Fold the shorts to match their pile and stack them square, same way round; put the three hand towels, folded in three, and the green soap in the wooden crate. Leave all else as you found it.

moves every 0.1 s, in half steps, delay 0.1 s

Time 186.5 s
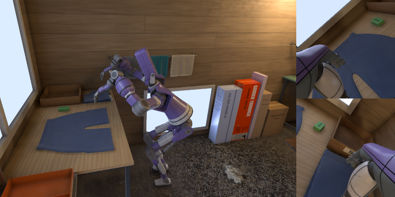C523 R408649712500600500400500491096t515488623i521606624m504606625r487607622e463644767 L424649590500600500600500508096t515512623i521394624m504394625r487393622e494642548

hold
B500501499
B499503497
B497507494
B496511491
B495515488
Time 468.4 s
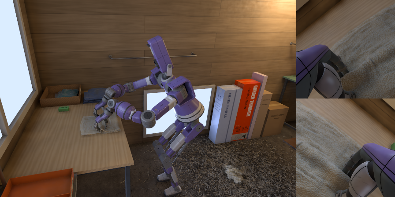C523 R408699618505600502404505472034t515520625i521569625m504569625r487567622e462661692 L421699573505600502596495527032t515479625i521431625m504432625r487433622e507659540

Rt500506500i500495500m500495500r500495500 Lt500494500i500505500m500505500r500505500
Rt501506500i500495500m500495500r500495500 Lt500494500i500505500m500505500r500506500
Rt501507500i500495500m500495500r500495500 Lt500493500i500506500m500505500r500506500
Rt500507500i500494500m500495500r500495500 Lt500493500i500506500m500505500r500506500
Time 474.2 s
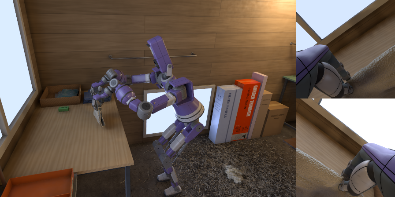C523 R399652619478597494408477467000t514537625i521551626m504552626r487547622e457644694 L414656574481598494592520532002t515466625i522449626m501450626r487453621e501643540

R463464509500498515500 L475460508498496514500
R460464510500498515500 L472464511498496514500
R458466510500496515500 L470466513498496514500t505462482m504513493
R454470510501496513500 L465468515498496514500
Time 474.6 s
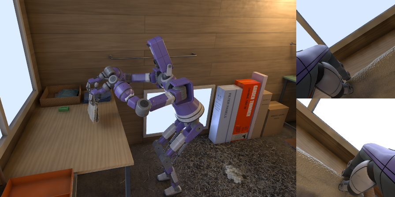C523 R390644621467594494412467465000t514537625i521551626m504552626r487547622e456640695 L407647576471595492589530535002t515466625i522449626m501450626r487453621e498639543

R451474512503498513500 L464470519500496515500e483482524
R449474513502498515500 L463472521500496515500
R451478514501498513500 L463476521499496512500
R449482513501498513500 L461478521499496512500
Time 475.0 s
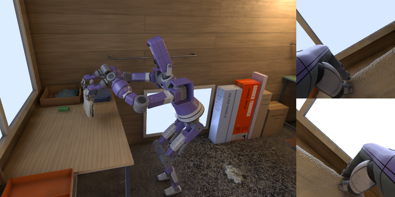C523 R379638624458591494417459463000t515537625i521551626m504552626r487547622e456637693 L399640580462592490584539537001t514466625i522449626m501450626r487453621e494636549

R449484513501498513500 L461480521499496512500
R453486514499498510500 L463484521499496512500
R455488513499498510500 L465484522499498510500
R458492512501498511500 L468486518499498510500
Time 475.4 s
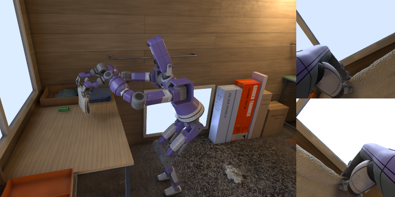C523 R368635627452587493421453461000t515537625i521551626m504552626r487547622e455635691 L390636584455588489580546539001t514466625i522449626m501450627r487453621e490633557

R458492510502498509500 L471488517499498510500
R462494511500498506500 L473492516500498508500
R468496510500498506500 L476494514500498506500
R473498507500500506500 L478494513498498506500
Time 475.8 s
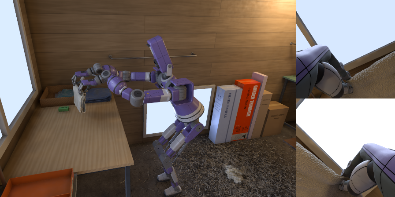C523 R358633629447584493424449459000t515537625i521552626m504552626r487547622e455633688 L383634588449585488576551540001t514466625i522449626m501450627r487453622e487631566

R478498506500500506500 L485494510498498506500
R486498505 L490496506
L498500501
hold
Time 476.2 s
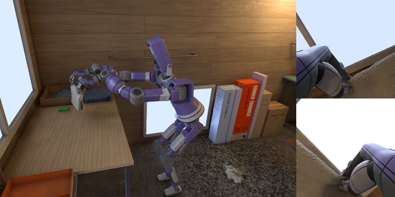C523 R355633630444583493426447459000t515537625i521552626m504552626r487547622e455633686 L380633590447584487574553541001t514465625i522449626m501449627r487453622e486630568

hold
hold
hold
hold
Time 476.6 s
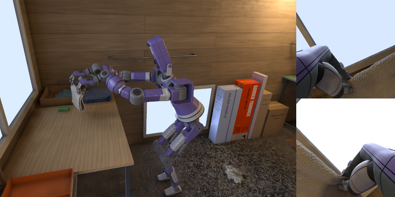C523 R355633630444583493426447459000t515537625i521552626m504552626r487547622e455633686 L381633590447584487574553541001t514465625i522449626m501449627r487453622e486630568

hold
hold
hold
hold
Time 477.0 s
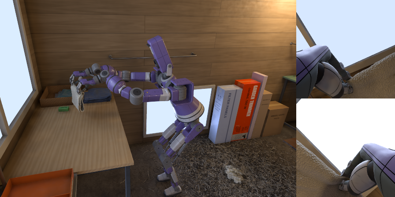C523 R355633630444583493426447459000t515537625i521552626m504552626r487547622e455633686 L381633590447584487574553541001t514465625i522449626m501449627r487453622e486630568

hold
hold
hold
hold
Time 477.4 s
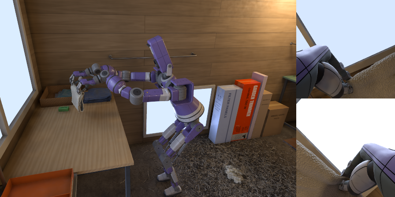C523 R355633630444583493426447459000t515537625i521552626m504552626r487547622e455633686 L381633590447584487574553541001t514465625i522449626m501449627r487453621e486630568

Re499506496
Re500520485
Re499524479
Re501524480
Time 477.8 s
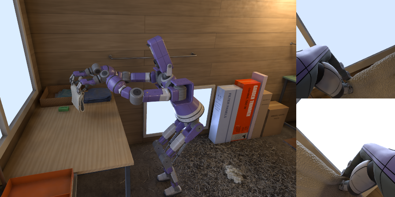C523 R355633630444583493426447459000t515537625i521552626m504552626r487547622e455635685 L381633590447584487574553541001t514465625i522449626m501449627r487453622e486630568

hold
hold
hold
hold
hold
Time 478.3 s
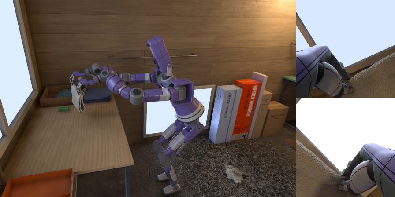C523 R355633630444583493426447459000t515537625i521552626m504552626r487547622e455638682 L381633590447584487574553541001t514465625i522449626m501449627r487453621e486630568

B501499499
R500500500 B505496497
B511491493
B517486489
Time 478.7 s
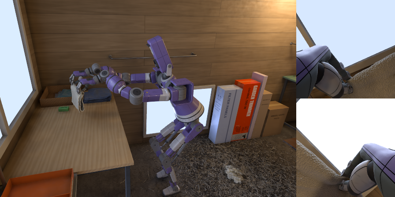C523 R354632631444583494426447459000t515537625i521552626m504552626r487547622e454638683 L380633591447584487574553540001t514465625i522449626m501449627r487453621e484630569

B523481485
B528476482
B533472479
B537469476
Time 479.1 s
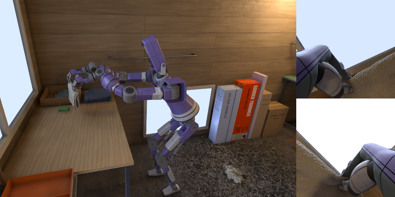C523 R343633645444583496424447463000t515537625i521552626m504552626r487547622e445638693 L366633603447584489576553537001t514465625i522449626m501449627r487453621e470630577

B540467474
B541465472
Li496524488 B543463471
B544462471
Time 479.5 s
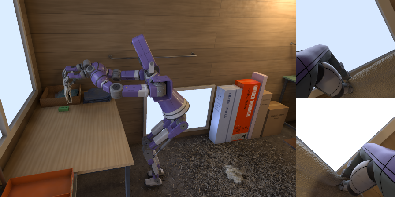C523 R323633671444583501421447469000t514537625i521551626m504552626r487547622e428638711 L343633628446584493579553531001t514465625i522449626m501449627r487453621e445630594

B543463472
B542464472
B540466473
B537468475
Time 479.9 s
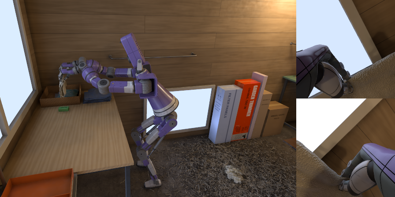C523 R303633703444583505419447476000t514537625i521551626m504552626r487547622e412638733 L320633658446584498581553524001t515465625i522448626m501449627r487453621e418630615

B533472478
B529476481
B524480484
B518485488
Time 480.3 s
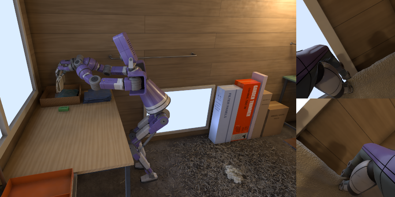C523 R290633729445583509417447482000t514537625i521551626m504552626r487547622e401638751 L304633683446584502583553518001t515465625i522448626m501450627r487453621e399630633

B512490492
B506495496
hold
hold
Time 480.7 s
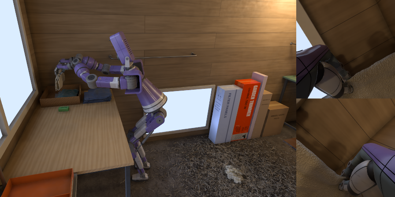C523 R286633739445583511417447484000t514537625i521551626m504552626r487547622e397638759 L298633693446584503583553516001t515465625i522448626m501450627r487453621e392630641

hold
hold
hold
hold
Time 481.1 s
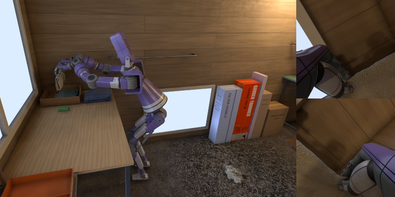C523 R286633739445583511417447484000t514537625i521551626m504552626r487547622e397638758 L298633693446584503583553516001t515465625i522448626m501450627r487453621e392630640

hold
hold
hold
hold
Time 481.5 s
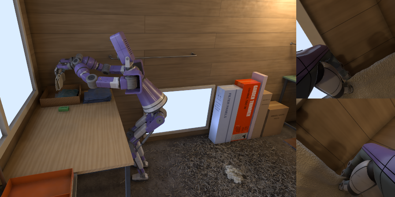C523 R286633739445583511417447484000t514537625i521551626m504552626r487547622e397638758 L298633693446584503583553516001t515465625i522448626m501450627r487453621e392630640

hold
hold
hold
R489512493 L491512494
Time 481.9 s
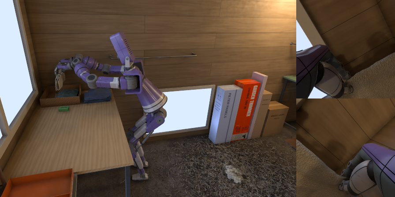C523 R286633739445583511417447484000t514537625i521551626m504552626r487547622e397638758 L298633693446584503583553516001t515465625i522448626m501450627r487453621e392630640

R478524488 L480526489
R475532485 L477534486
R479534486500498500500 L481532487500498500500
R487536488 L487534488
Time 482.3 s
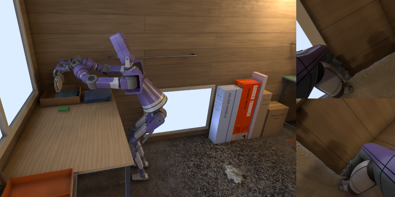C523 R282637737445583511417447484000t514537625i521551626m504552626r487547622e396638755 L295638691446584503583553516001t515465625i522448626m501450627r487453621e392632640

R488538491 L492538492
R492540492 L494540490
R496538493500498500500 L496540493
R502540499501498498500 L502540499502498499500
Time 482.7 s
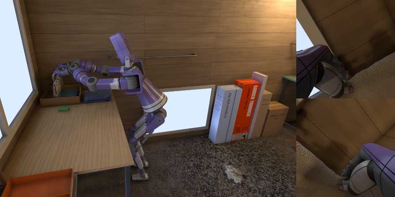C523 R280646734445583510417447483000t514537625i521551626m504552626r487547622e395640752 L293646689446584503583553517001t515465625i522448626m501450627r487453621e392637640

R510540503501500496500 L512540503502498494500
R521540508502500494500 L523538508502500492500
R530538510503500490500 L533538509503500490500e502518484
R537538510501500488500 L537538510503500488500
